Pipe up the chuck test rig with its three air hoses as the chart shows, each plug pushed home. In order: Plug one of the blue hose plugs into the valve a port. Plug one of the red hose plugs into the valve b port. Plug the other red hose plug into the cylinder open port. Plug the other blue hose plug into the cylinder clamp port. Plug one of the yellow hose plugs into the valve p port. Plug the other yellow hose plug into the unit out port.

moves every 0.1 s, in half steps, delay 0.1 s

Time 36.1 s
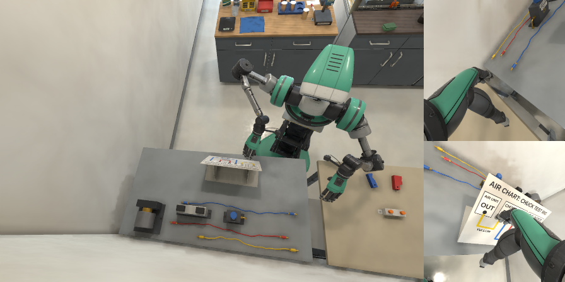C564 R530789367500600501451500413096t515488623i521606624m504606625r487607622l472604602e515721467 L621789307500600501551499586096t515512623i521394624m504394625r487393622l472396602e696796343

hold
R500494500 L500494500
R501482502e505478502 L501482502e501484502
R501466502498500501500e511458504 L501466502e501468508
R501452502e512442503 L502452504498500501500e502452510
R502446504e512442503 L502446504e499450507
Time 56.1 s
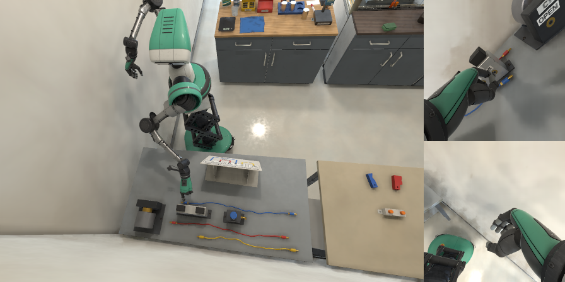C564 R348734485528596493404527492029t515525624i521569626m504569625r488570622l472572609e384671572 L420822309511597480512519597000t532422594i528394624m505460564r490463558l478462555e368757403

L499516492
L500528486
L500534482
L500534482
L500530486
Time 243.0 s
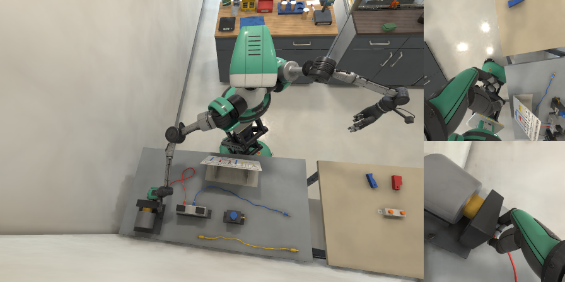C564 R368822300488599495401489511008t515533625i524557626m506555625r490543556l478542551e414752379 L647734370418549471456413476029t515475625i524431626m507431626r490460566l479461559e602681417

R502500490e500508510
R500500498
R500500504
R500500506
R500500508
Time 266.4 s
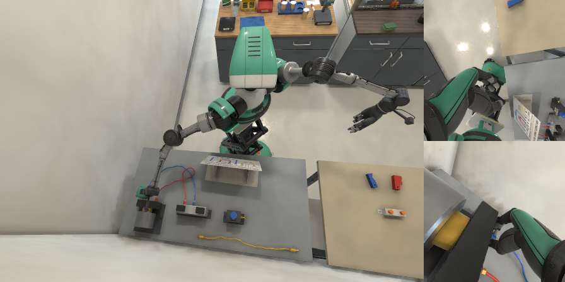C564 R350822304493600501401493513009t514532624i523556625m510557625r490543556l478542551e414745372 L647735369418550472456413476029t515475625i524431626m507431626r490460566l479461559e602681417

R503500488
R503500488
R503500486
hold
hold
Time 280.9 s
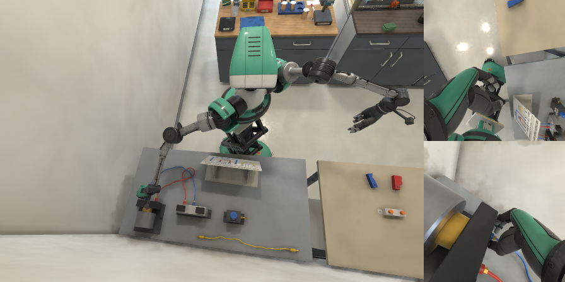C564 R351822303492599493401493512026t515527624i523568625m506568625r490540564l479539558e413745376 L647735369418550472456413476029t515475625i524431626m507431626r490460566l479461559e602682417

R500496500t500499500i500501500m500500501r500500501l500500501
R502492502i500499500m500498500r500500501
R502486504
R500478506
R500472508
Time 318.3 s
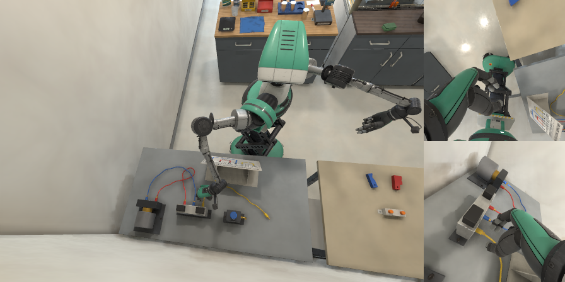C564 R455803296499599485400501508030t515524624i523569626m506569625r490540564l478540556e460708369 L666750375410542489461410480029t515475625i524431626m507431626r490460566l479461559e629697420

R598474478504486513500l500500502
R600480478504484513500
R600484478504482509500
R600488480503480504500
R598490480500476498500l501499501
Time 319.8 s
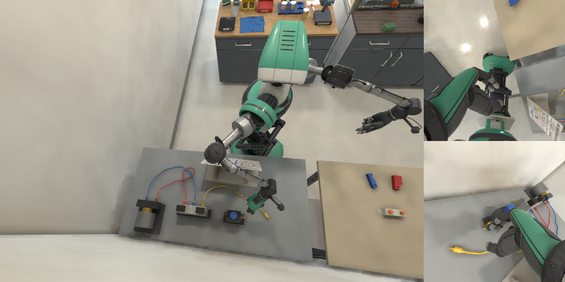C564 R530802281510599492415504448030t515524624i523569626m506569625r490540566l479539560e477722336 L666750375410542489461410480029t515475625i524431626m507431626r490460566l479461559e629697420

R561558479506482513500
R548548483506486511500
R536536487504490509500
R519518493
hold
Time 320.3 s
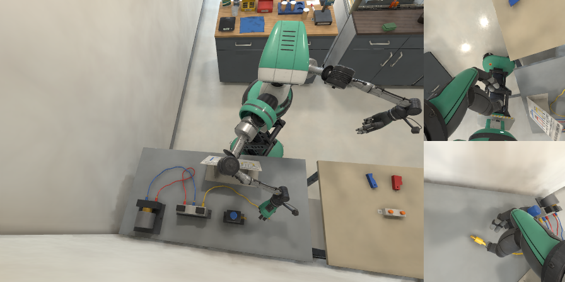C564 R544816276501600500424501436030t515524624i523569626m506569625r490540566l479539560e492733324 L666750374410542489461410480029t515475625i524431626m507431626r490460566l479461559e629697420

R498500500500500500500
hold
hold
R500506500
R500514502
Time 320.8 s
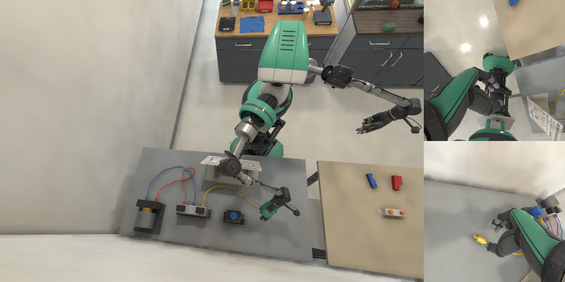C564 R545817275500600500424500435030t515524624i523569626m506569625r490540566l479539560e493734324 L666750375410542489461410480029t515475625i524431626m507431626r490460566l479461559e629697420

R499528504
R497536505
R499540504
R500540502
R500536500
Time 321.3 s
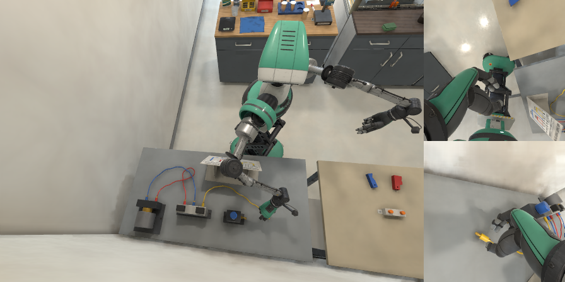C564 R545824276500600500424500435030t515524624i523569626m506569625r490540566l479539560e495737323 L666750375410542489461410480029t515475625i524431626m507431626r490460566l479461559e629697420

R500530502
R498522502
R500516500
R500510500
R500506500
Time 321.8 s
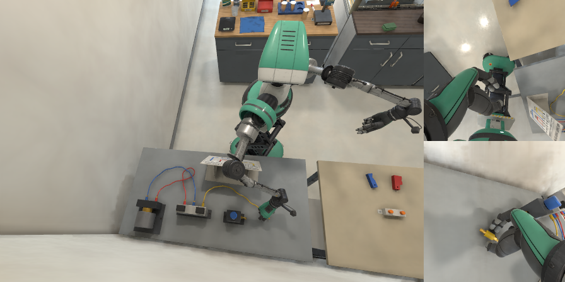C564 R544831276500600500424500435030t515524624i523569626m506569625r490540566l479539560e497739322 L666750374410542489461410480029t515475625i524431626m507431626r490460566l479461559e629697420

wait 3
Ri500500499
R500502500
hold
Rt500501500
hold
hold
Rt500505500i500497500m500495500
hold
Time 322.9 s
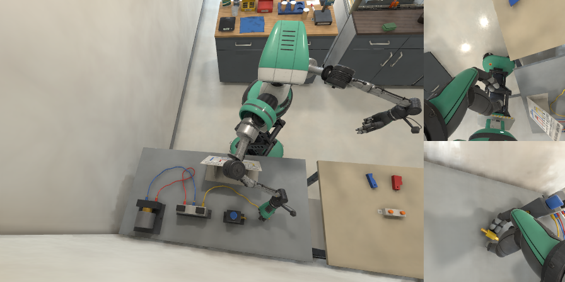C564 R545833276500600500424500435030t515525624i523569625m506569625r490540566l479539560e497740322 L666750375410542489461410480029t515475625i524431626m507431626r490460566l479461559e629697420

Rt500505500i500497501m500495500
R498502498t500505500i500497501m500495500
Rt500505500i500496500m500495500
Rt500505500i500494500m500495500
Rt500506500i500494500m500495500
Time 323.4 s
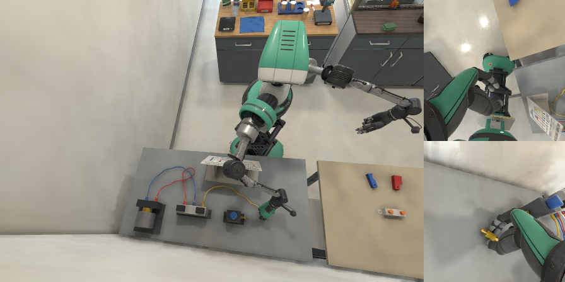C564 R545833276500600500424500435018t515530625i523564625m506561625r490540566l479539560e497740322 L666750375410542489461410480029t515475625i524431626m507431626r490460566l479461559e629697420

Rt500507500i500495500m500495500
Rt500502499i500494500m500500499
R498506498i500494500
Rt500509498i500497499m500497499
Rt501515497i499497498m499494499r500501498l500501498
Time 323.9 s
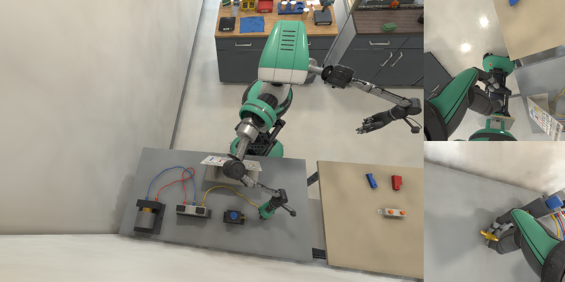C564 R544832276500600500424500435014t515529625i524557626m507559625r490540566l479539560e497740322 L666750375410542489461410480029t515475625i524431626m507431626r490460566l479461559e629697420

Rt502519495i499497497m499493498r500500497l501500497
Rt502517495i499495498
Rm500493497r500500497l501500497
R498502500i499494498r500500497
R498498500
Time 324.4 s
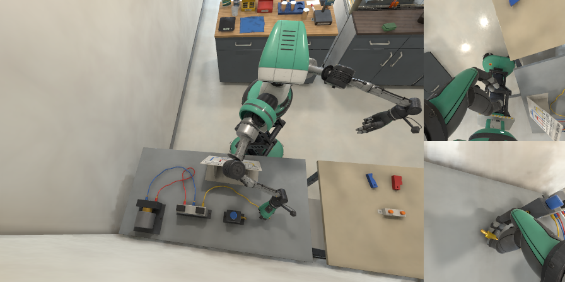C564 R545833276500600500424500435011t515532625i524558626m506558626r490540562l480539556e497740322 L666750375410542489461410480029t515475625i524431626m507431626r490460566l479461559e629697420

R500492498r500500497l500500498
R500482500
R498474502
R497468505498498498500t501515496r500501497l500501498
R495464507
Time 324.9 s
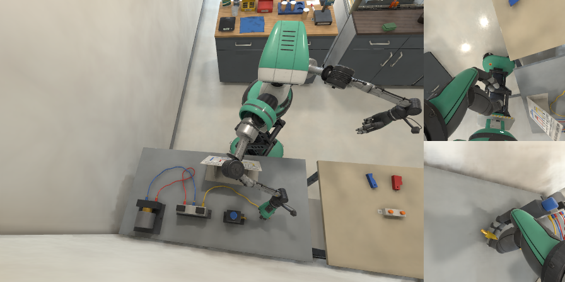C564 R544829276500600500424500435011t515532625i524558625m507558626r491540559l479539554e496738322 L666750374410542489461410480029t515475625i524431626m507431626r490460566l479461559e629697420

R493460507498500498500
R493460507498502498500
R495466507498500498500r499501499l500501499
R497478505500500498500
R498488502
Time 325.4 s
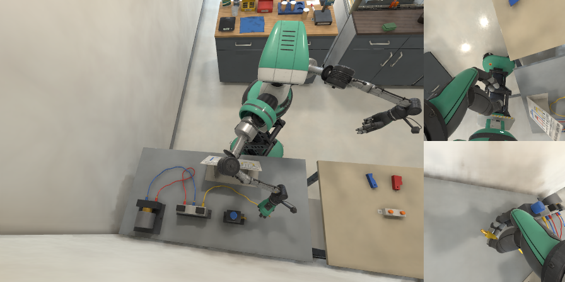C564 R543819278502600497424500435011t515532625i524558625m507558626r490541557l479541551e491733324 L666750374410542489461410480029t515475625i524431626m507431626r490460566l479461559e629697420

R500494502m499492496r500502499
hold
hold
hold
hold
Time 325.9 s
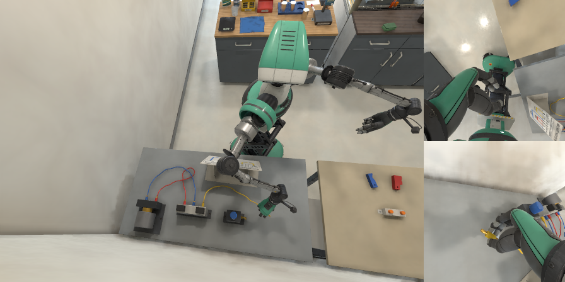C564 R543818278502600498424500435011t515532625i524558625m506558625r490543556l478541551e490733325 L666750374410542489461410480029t515475625i524431626m507431626r490460566l479461559e629697420

R487490508500510498500t502522492i498491497m499489495r500500501
R473480519499520494500t503528488i498488495m499486493
R460474527501526492500t503529488
R455474530500530490500t503528489i498487495r500500499
R449478532500534490500
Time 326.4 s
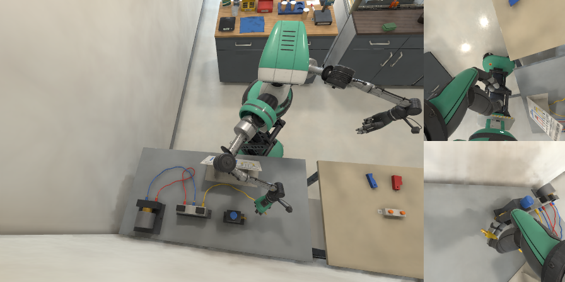C564 R537814282506600497416504447010t515533625i524558625m506558625r490543557l478541551e486729327 L666750374410542489461410480029t515475625i524431626m507431626r490460566l479461559e629697420

R447482532499534492500e463476531
R442492531499534492500
R441500531498534490500
R434512530498534490500
R432518528497534492500
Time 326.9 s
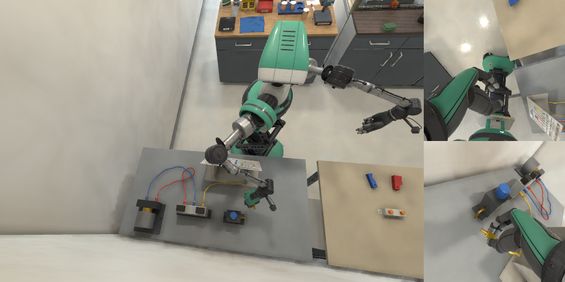C564 R522812290513599491404511475010t516533625i525558625m506557625r490543556l478541551e477722336 L666750374410542489461410480029t515475625i524431626m507431626r490460566l479461559e629697420

R430526529497532492500
R430532527497530492500
R433534524497528492500e482488526
R437534521497526494500e485494521
R448528517497522496500
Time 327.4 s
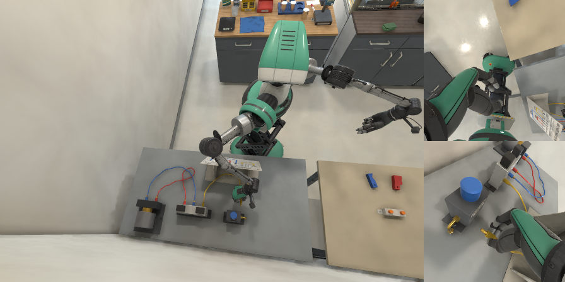C564 R505820297517597484402517502010t516533625i525558625m505557625r490543556l478541551e471716344 L666750375410542489461410480029t515475625i524431626m507431626r490460566l479461559e629697420

R462522515497516496500
R479510508498508498500
hold
Rt501528489i496487495m500486493
hold
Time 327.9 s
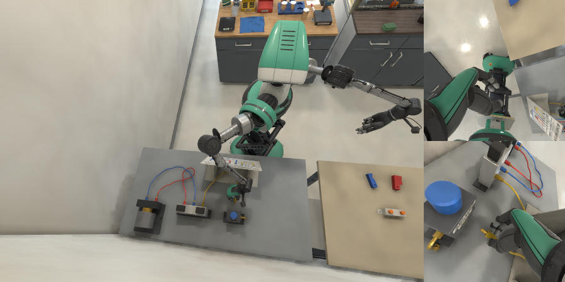C564 R498824299517597480403519511010t516533625i525558625m505557625r490543556l478541551e469715346 L666750375410542489461410480029t515475625i524431626m507431626r490460566l479461559e629697420

hold
hold
hold
hold
hold
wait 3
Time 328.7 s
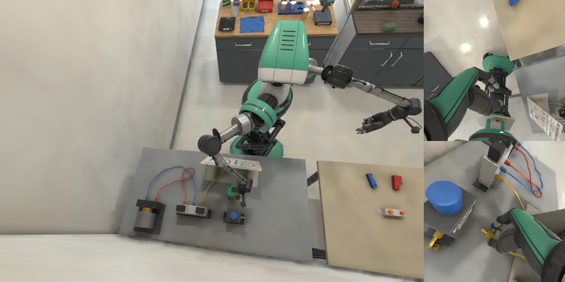C564 R498824299517597480403519511010t516533625i523558625m507557625r490543556l478541551e469715346 L666750374410542489461410480029t515475625i524431626m507431626r490460566l479461559e629697420

hold
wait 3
Rt500528489i499488496
hold
hold
hold
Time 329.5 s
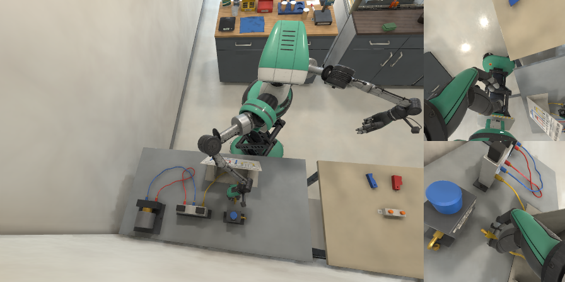C564 R498824299517597480403519511010t515533625i524558625m507557625r490543556l478541551e469715346 L666750374410542489461410480029t515475625i524431626m507431626r490460566l479461559e629697420

hold
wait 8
Rm498485492
hold
hold
hold
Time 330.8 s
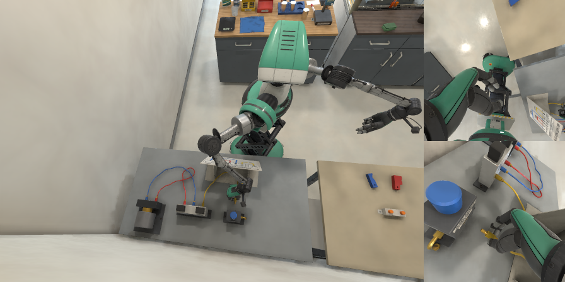C564 R498824299517597480403519511010t514533625i524558626m507557625r490543556l478541551e469715346 L666750374410542489461410480029t515475625i524431626m507431626r490460566l479461559e629697420

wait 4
Rt502527489
hold
R500500498502500500500
R499500494504498501500
R498498486509496504500
R496498480513494506500
R495498474516494507500
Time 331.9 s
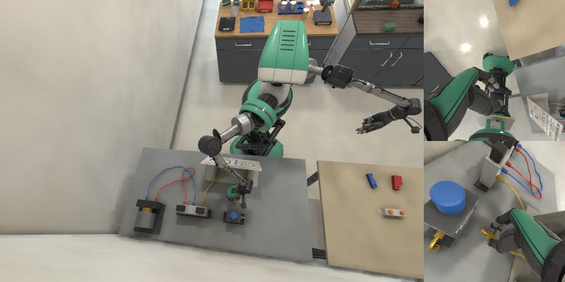C564 R498824298516597484402518511010t514533625i524557625m507557625r490543556l478541551e470716345 L666750375410542489461410480029t515475625i524431626m507431626r490460566l479461559e629697420

R495498472518494507500
R495496474515494503500
R496496480511496502500t503527489m498485491
R498496486506498501500
R498498490
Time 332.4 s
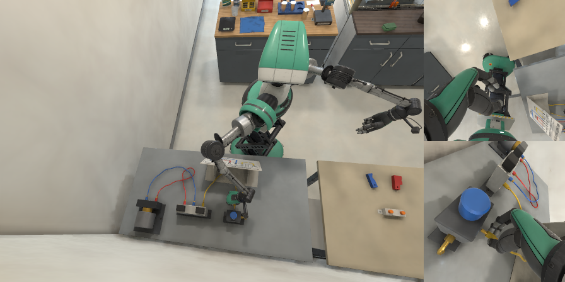C564 R496823292512599498401512508010t514533625i524557625m507557625r490543556l478541551e473719340 L666750374410542489461410480029t515475625i524431626m507431626r490460566l479461559e629697420

R499498494502500500500
hold
hold
hold
hold
hold
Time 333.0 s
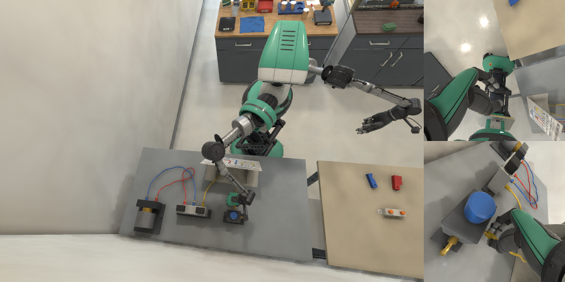C564 R496823291512599500401512508010t515532625i524557625m506556624r490543556l478541551e474719340 L666750374410542489461410480029t515475625i524431626m507431626r490460566l479461559e629697420

hold
hold
hold
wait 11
Ri497487495m500486493
hold
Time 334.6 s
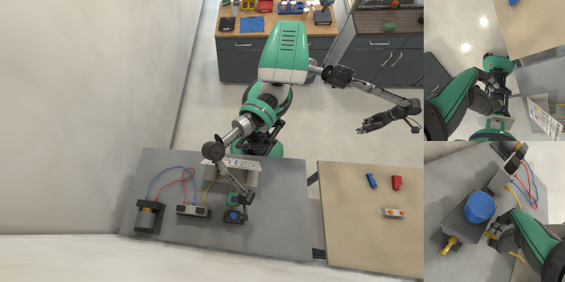C564 R496823291512599500401512508010t515532625i524558626m506556624r490543556l478541551e474719340 L666750374410542489461410480029t515475625i524431626m507431626r490460566l479461559e629697420

hold
Rt501528489i498488495m497487493
hold
hold
hold
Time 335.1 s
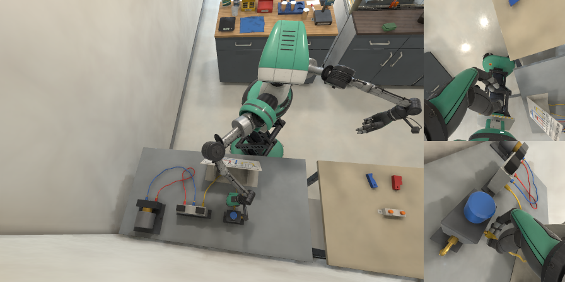C564 R496823291512599500401512508010t516532625i523557625m507556624r490543556l478541551e474719340 L666750374410542489461410480029t515475625i524431626m507431626r490460566l479461559e629697420

hold
R500498498
R501496494500498500500
R501496492
R499498492
R499498492
R499498492
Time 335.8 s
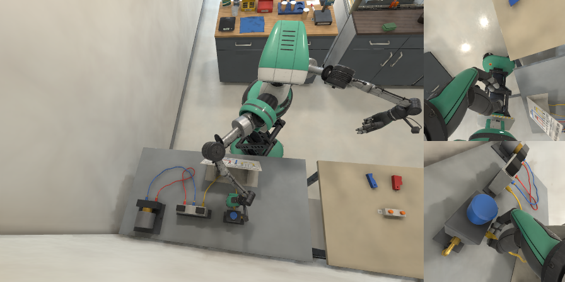C564 R496823289512599500401512507010t515532625i523557625m507556624r490543556l478541551e474719339 L666750374410542489461410480029t515475625i524431626m507431626r490460566l479461559e629697420

R499500492
R501500494
hold
R500498498t500528489
R500498498498498500500
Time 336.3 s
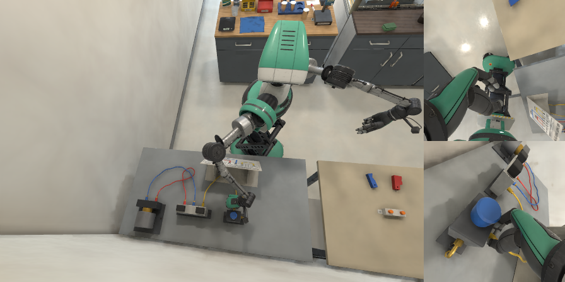C564 R496823288512599500401512507010t515532625i523557625m507556624r490543556l478541551e474720339 L666750375410542489461410480029t515475625i524431626m507431626r490460566l479461559e629697420

hold
hold
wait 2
R501500496t502532487i498486494m498485492
R501500494t502534485i498485494m498483491
R501498494t502535484
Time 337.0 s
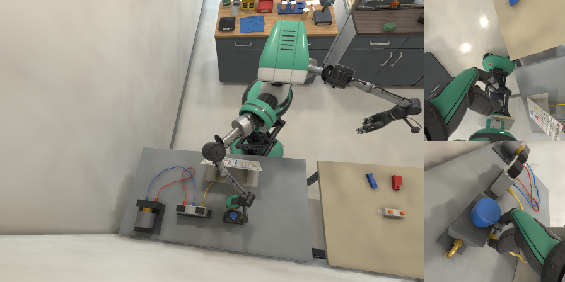C564 R496823287512599499401512506010t515532625i523557625m508556624r490543556l478541551e474720339 L666750375410542489461410480029t515475625i524431626m507431626r490460566l479461559e629697420

R501498492i498485493
R499500492i498484493m502483490
R499500492
R501500492t505534484m504487494
R503498491
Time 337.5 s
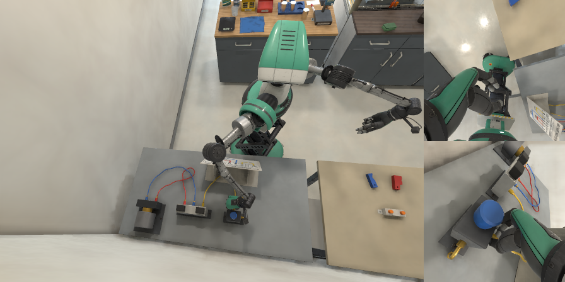C564 R496823286512599500401512506008t514534624i524558625m503556624r490543556l478541551e475720338 L666750375410542489461410480029t515475625i524431626m507431626r490460566l479461559e629697420

hold
Rm498484492
hold
hold
R501500496
R500500500
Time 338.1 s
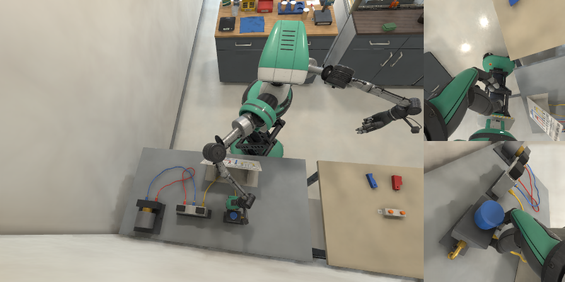C564 R496823286512599500401512506009t515534625i524558625m508558626r490543556l478541551e475720338 L666750375410542489461410480029t515475625i524431626m507431626r490460566l479461559e629697420

R500500500500500500500
hold
hold
hold
Rt502519494i498491497m498491496
Rt499500500i500499500m500499500
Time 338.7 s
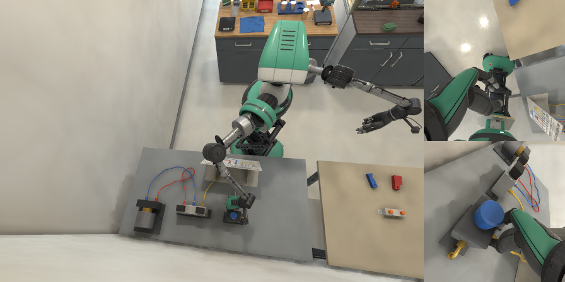C564 R496823286512599500401512507009t515534625i524558625m508558626r490543556l478541551e475720338 L666750375410542489461410480029t515475625i524431626m507431626r490460566l479461559e629697420

Rt500499500i500501500m500501500
Rt500499500i500502500m501502500
Rt500499499i500502499m500502499
Rt500498500i500503500m500503500
Rt500494499i500508499m499508499r500500503l500500502
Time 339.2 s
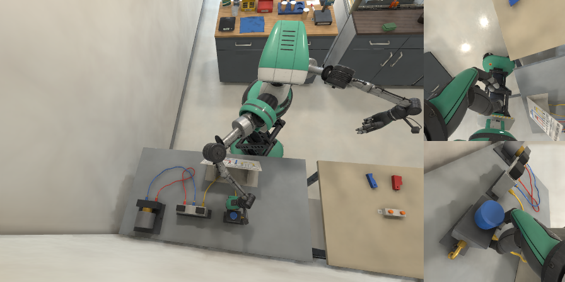C564 R496823286512599500401512506015t515531625i524561625m508560625r490543556l478541551e475720338 L666750375410542489461410480029t515475625i524431626m507431626r490460566l479461559e629697420

Rt500495500i500506500m499506500r500499504l500499503
Rt500497500r500498507l501498506
Rm499501500l500499504
Rt500501500r499500504
Rr500500502l500500502
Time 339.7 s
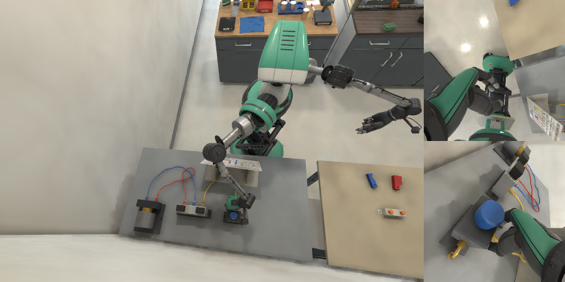C564 R496823286512599500401512506026t515526625i524567625m507567625r490541563l478540556e475720338 L666750375410542489461410480029t515475625i524431626m507431626r490460566l479461559e629697420

R500498502498502502500r500500502
R503498506493506505500
R505500507491508506500i500499500r500500502l500500502
R503500508489508508500r500499501
R501498508493506507500
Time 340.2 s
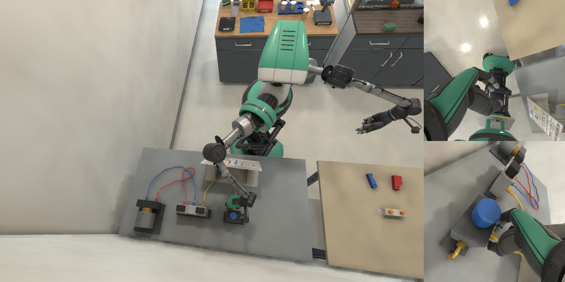C564 R496823287509599494401509510025t515527624i524567625m507567625r490541565l478539559e475720338 L666750375410542489461410480029t515475625i524431626m507431626r490460566l479461559e629697420

R501498504496502503500
hold
R500500500
hold
Rt500505500i500495500m500495500
hold
Rt500505500i500495500
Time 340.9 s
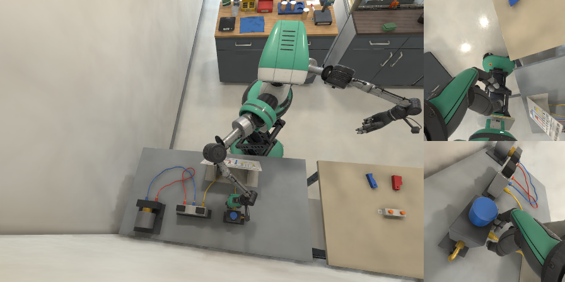C564 R496822287506599492401507512024t515528624i524566625m507566625r490540566l478540559e475720338 L666750374410542489461410480029t515475625i524431626m507431626r490460566l479461559e629697420

Rt500505500i500495500m500495500
Rt500505500i500495500m500495500
Rt500502500i499500500m500495500
R500500502t501508498i499495499m499497499
Rt503525490i497487495m499490495r500501498l501500498
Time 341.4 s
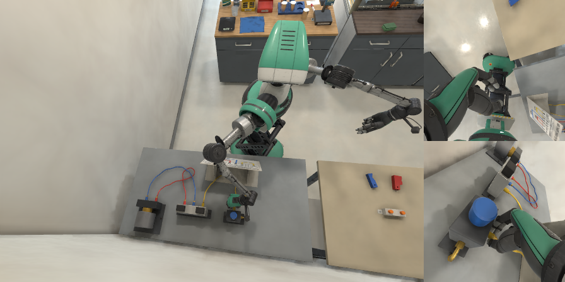C564 R496822287506599492401507512013t515532625i524561626m507559626r490540566l478540559e475720338 L666750375410542489461410480029t515475625i524431626m507431626r490460566l479461559e629697420

Rt505539480i496479491m498482490r500500497
Rt506542475i496476489m499480488l501500497
Rt506542476r500500497
Ri499476489r500500497l501500498
Rl500500498
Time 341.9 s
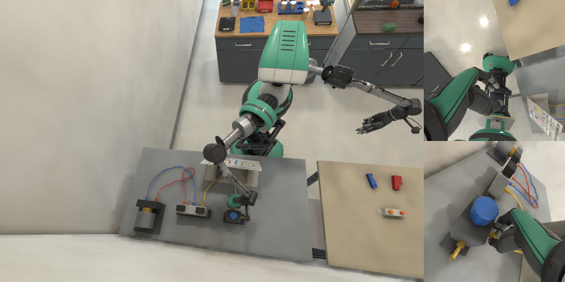C564 R497822287506599491401507511008t514536624i519560625m504557625r490540562l479540556e475720338 L666750374410542489461410480029t515475625i524431626m507431626r490460566l479461559e629697420

R496500501t507542475i500475489m501480489r500500497l500500498
R497500496
R501500494r500501497l500501498
R503500491
R502500487
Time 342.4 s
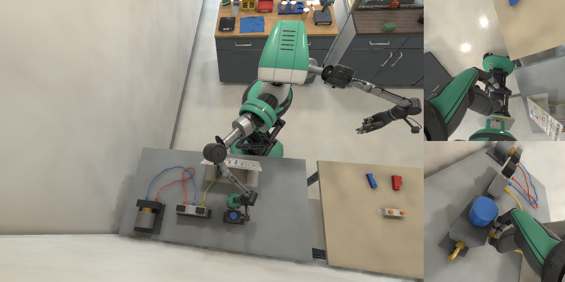C564 R497822287506599492401507512008t514536624i522560626m505558625r490540558l479540553e475721337 L666750375410542489461410480029t515475625i524431626m507431626r490460566l479461559e629697420

R501500486m500479488r499501498l500501498
R503500483
R503500481
Rt507542475r500502499
hold
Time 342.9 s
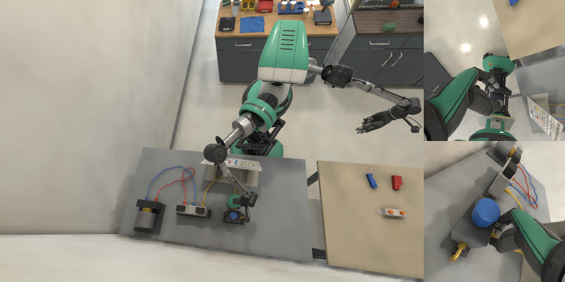C564 R496822286506600492401507512008t515536624i522560626m506558625r490541556l478541551e476721337 L666750375410542489461410480029t515475625i524431626m507431626r490460566l479461559e629697420

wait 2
R503500485
R503500483
R505500481
hold
R505500481
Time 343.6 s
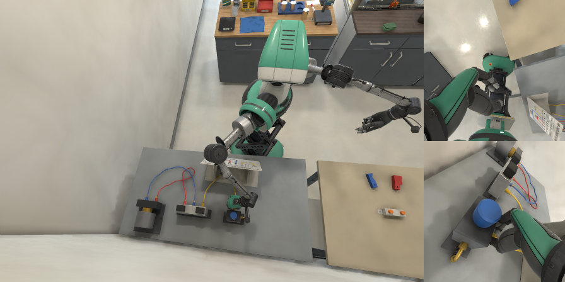C564 R496822286506600493401507512008t514536624i522560626m506558625r490543556l478541551e476722336 L666750375410542489461410480029t515475625i524431626m507431626r490460566l479461559e629697420

hold
hold
R504500487
R501500494
R500500498
R500500502
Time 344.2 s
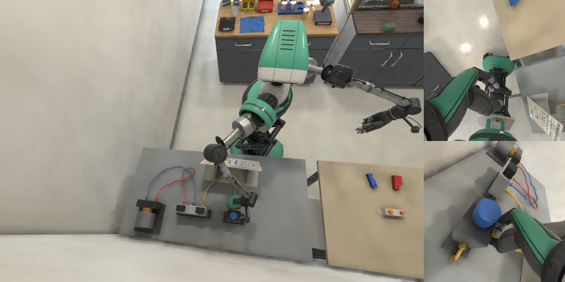C564 R496822286506600492401507512008t515536624i522560626m506558625r490543556l478541551e476721337 L666750375410542489461410480029t515475625i524431626m507431626r490460566l479461559e629697420

R501500504
R501500506500500500500
R501500506
R501500506
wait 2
R501500504t505538479i497478490m498482490r500500501
R500500502t502518492i499492496m499496496r500500503l500499501
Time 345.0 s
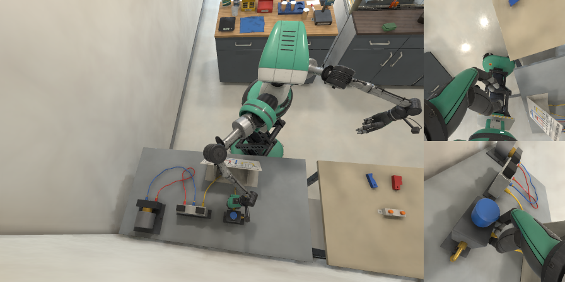C564 R496822286506599491401507512008t516536624i523560626m507557625r490543556l478541551e475720337 L666750374410542489461410480029t515475625i524431626m507431626r490460566l479461559e629697420

Rt499493500i501509500m500511500r500498507l501498506
R500500500t498483501i502515500m499517501r500497508l500498505
Rt498480501i501515500m500518501r500498506
R500496500i501509500m499510501r500499503l500500502
R501480506498500500500t500495500i500502500m499503500r500500502
